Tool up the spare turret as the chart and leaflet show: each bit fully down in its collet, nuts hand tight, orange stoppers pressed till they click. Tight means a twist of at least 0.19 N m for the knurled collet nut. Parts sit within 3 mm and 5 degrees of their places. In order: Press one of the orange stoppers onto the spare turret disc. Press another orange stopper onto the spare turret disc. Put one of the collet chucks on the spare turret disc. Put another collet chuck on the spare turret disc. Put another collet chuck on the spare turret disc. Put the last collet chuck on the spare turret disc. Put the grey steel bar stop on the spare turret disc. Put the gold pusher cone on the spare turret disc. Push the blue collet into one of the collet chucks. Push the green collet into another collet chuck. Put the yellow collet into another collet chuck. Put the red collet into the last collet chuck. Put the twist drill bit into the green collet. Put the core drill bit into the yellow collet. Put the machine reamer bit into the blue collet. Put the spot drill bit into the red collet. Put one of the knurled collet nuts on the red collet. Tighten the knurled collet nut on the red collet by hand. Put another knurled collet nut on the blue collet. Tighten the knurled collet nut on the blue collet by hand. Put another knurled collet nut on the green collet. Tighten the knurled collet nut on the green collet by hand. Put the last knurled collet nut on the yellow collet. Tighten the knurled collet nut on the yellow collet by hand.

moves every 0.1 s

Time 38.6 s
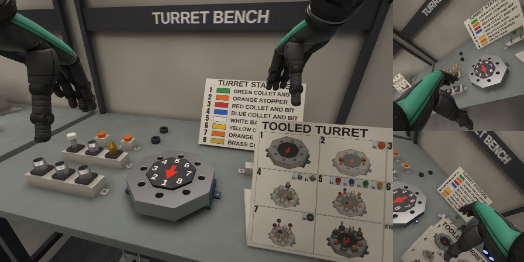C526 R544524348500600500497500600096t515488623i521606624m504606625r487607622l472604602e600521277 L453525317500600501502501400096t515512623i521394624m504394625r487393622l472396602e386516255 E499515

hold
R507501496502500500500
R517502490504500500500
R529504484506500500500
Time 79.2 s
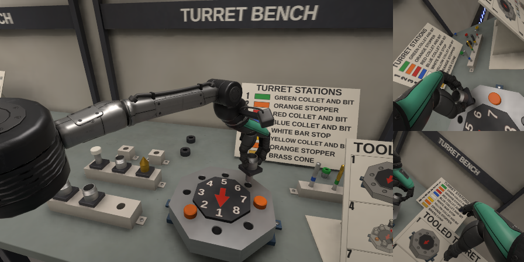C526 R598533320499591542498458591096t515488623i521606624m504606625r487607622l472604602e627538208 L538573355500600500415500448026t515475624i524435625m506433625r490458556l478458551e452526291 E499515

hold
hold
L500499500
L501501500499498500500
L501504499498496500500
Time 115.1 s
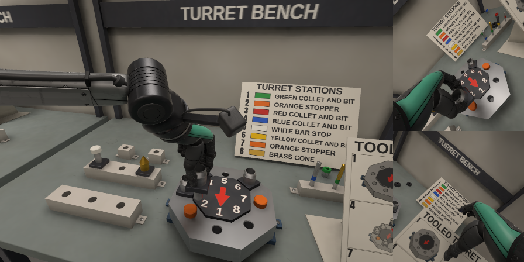C526 R598532320499591542498458591096t515488623i521606624m504606625r487607622l472604602e627538208 L504563327500600501452500412025t515474624i524433625m506434625r490458556l478459551e411508276 E499515

L529519476e521498510
L517521486e514502508
L506516494e507504505
Le501503502
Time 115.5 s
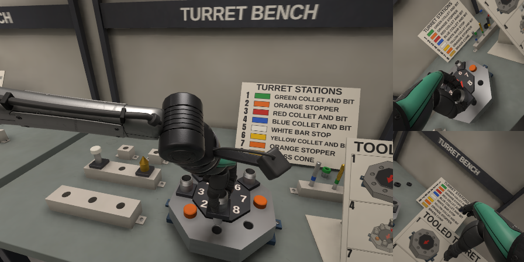C526 R598533320499591542498458591096t515488623i521606624m504606625r487607622l472604602e627538207 L513572320500600500452500412025t515474624i524433625m506434625r490458556l478459551e417508279 E499515

L499500500
hold
hold
hold
L500499499t501477493r500499500
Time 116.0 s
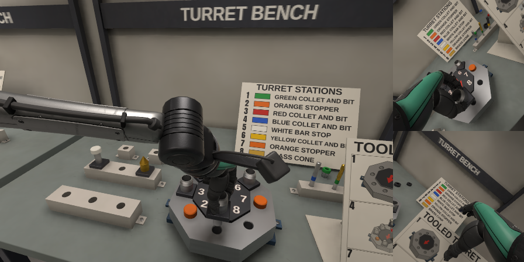C526 R598533320499591542498458591096t515488623i521606624m504606625r487607622l472604602e627538208 L512572320500600500452500412025t515474624i524433625m506434625r490458556l478459551e417509279 E499515

L499502499499501499500
L499504499
L499504499499501499500
L500504499
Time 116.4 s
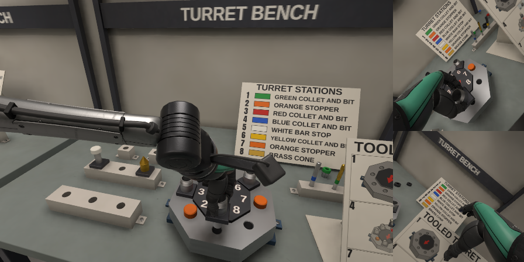C526 R598533320499591542498458591096t515488623i521606624m504606625r487607622l472604602e627538208 L512574320501600499451500413025t515474624i524434625m506434625r490457556l478459551e416510280 E499515

L499505499499501499500
L499505499
L500504500
L500504500
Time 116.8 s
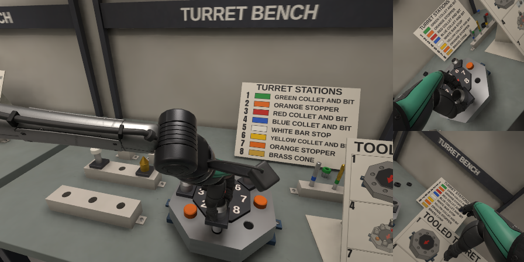C526 R598533320499591542498458591096t515488623i521606624m504606625r487607622l472604602e627538208 L512577319502600498450499413025t515474624i524434625m506434625r490457556l478459551e416512280 E499515

L500504500
L500504499e503498500
L500504499
L500504499
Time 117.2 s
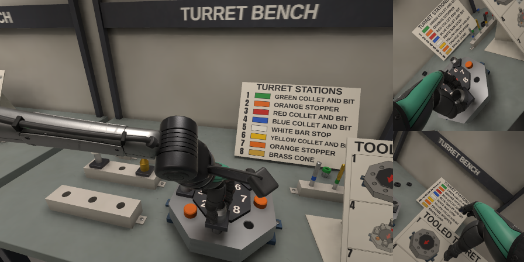C526 R598533320499591542498458591096t515488623i521606624m504606625r487607622l472604602e627538208 L512579319502600498450499413025t515474624i524434625m506434625r490457556l478459551e416512280 E499515

L500504500
L500504500
L500504500
L500504499
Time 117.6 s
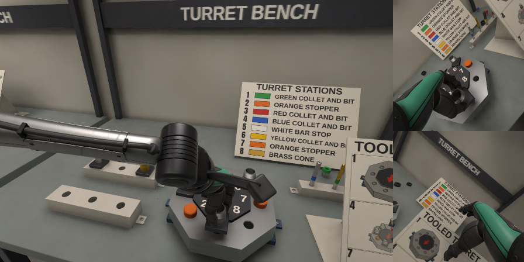C526 R598532320499591542498458591096t515488623i521606624m504606625r487607622l472604602e627538208 L512581320502600498450499413025t515474624i524434625m506434625r490457556l478459551e417513281 E499515

L500504499
L500505499
L500505500
L500504500
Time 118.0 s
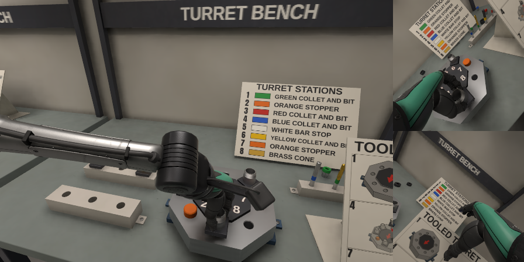C526 R598532320499591542498458591096t515488623i521606624m504606625r487607622l472604602e627538208 L512584319502600498450499413025t515474624i524434625m506434625r490457556l478459551e417514282 E499515

L500503500
L500503500
L500503500
hold
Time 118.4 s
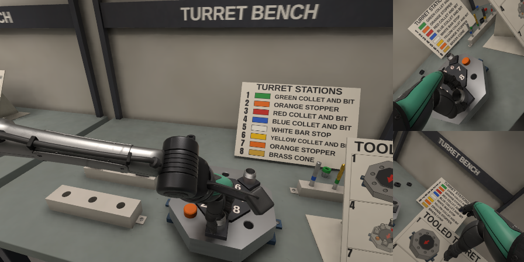C526 R598532320499591542498458591096t515488623i521606624m504606625r487607622l472604602e627538208 L512586320502600498450499413025t515474624i524434625m506434625r490457556l478459551e417515282 E499515

L499500500
hold
hold
L500499500
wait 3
L500500500t500485496i499507498m500507497
Lt500497500i500501500m500501500
Lt500501500i500499500m500499500
Lt500501500i500498500m500499500
Lt500501500i500498500m500498500
Lt500502500i500497500m500497500
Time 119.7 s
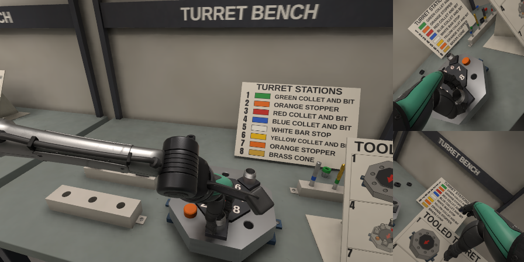C526 R598532320499591542498458591096t515488623i521606624m504606625r487607622l472604602e627538208 L512586320502600498450499413031t515477625i524431625m506432625r490457556l478459551e417515282 E499515

Lt500507499i500493500m500492500r500501502l500501501
Lt500508499i500492500m500491500r500503504l501503503
Lt500505500r500503505l501502505
Lr500501506
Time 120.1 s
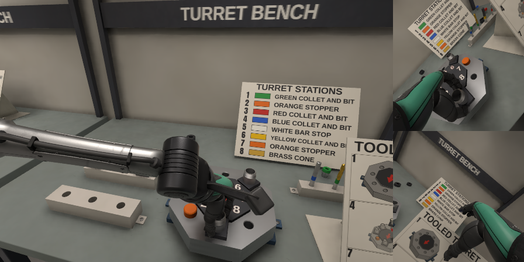C526 R598532320499591542498458591096t515488623i521606624m504606625r487607622l472604602e627538208 L512586320502600498450499413046t515484624i524423625m506423625r490460561l479461555e417515282 E499515

L500495500r500500504
L500484499r500499503l500500502
L497472502r500500502
L489464507r500500502l500500502
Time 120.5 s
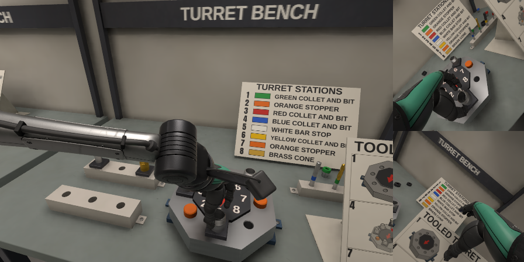C526 R598532320499591542498458591096t515488623i521606624m504606625r487607622l472604602e627538208 L511578320502600498450499413047t515484625i524423625m506423625r490459565l479461557e416513281 E499515

L478466514500499500500e483491487
L467474522500498500500r500500501l500500502e477495485
L458483528500497500500m501500500e475501485
L455490531500495501500
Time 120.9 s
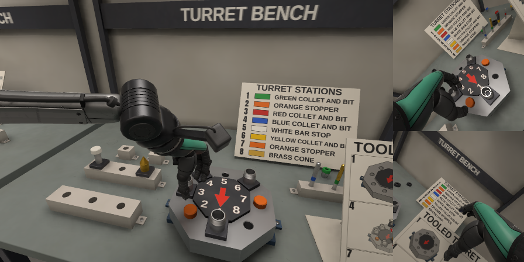C526 R598533320499591542498458591096t515488623i521606624m504606625r487607622l472604602e627538208 L497568330502600499453500412047t515484625i524423625m506423625r490460566l478461559e407512275 E499515

L454496531500494501500
L454498531500495501500
L454499531500495500500
L454499531501496500500e486508491
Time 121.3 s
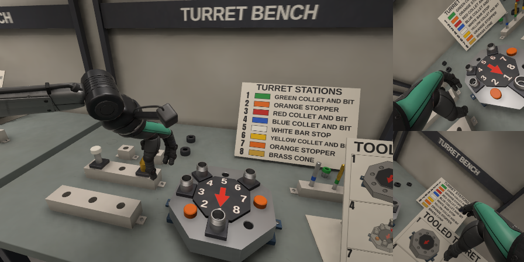C526 R598533320499591542498458591096t515488623i521606624m504606625r487607622l472604602e627538208 L480567342502600499459499409047t515484625i524423625m507423625r490460566l478461560e399516271 E499515

L454500531501496501500e489505492
L454500531500496501500
L454500530500496501500
L454500530501496500500
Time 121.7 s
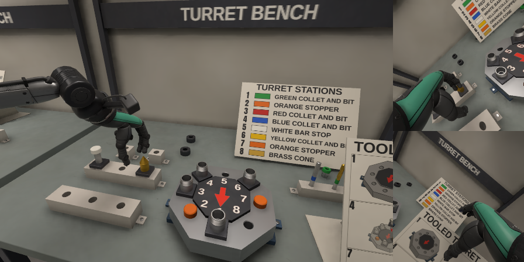C526 R598533320499591542498458591096t515488623i521606624m504606625r487607622l472604602e627538208 L459567356501600499465499406047t515484625i524423625m507423625r490460566l478461560e395519268 E499515

L455500531501496500500
L454500532500496501500e502505502
L454500531500495501500e504503505
L454500531501494501500e506504507
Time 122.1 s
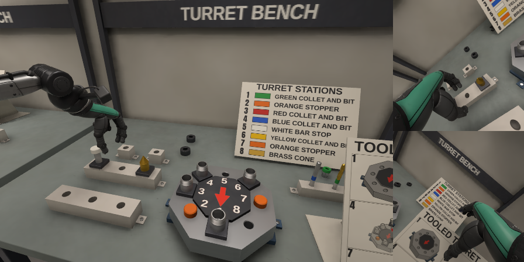C526 R598532320499591542498458591096t515488623i521606624m504606625r487607622l472604602e627538208 L439567369500600499471499404047t515484625i524423625m507423625r490460566l478461560e395522269 E499515

L455502530501494501500
L456503530501496500500
L460506527501497500500
L470509521
